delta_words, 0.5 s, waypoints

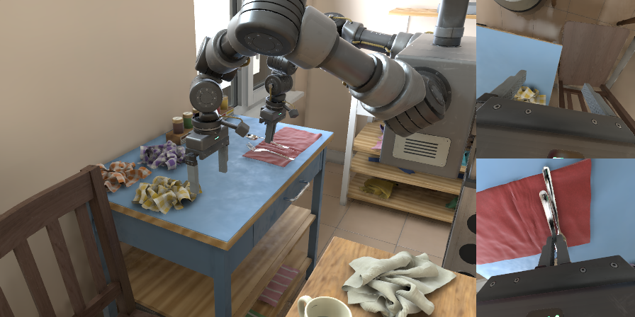R 107 571 1372, -13 99 7, -54 -1 -84, 7. L -72 464 877, 0 100 0, -51 0 -86, 110. Base. Camera 1385, 0 43 90, 100 1 0

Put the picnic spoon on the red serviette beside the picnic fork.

R right 15 near 20 cw 1 close 2 L right 0 B500500500
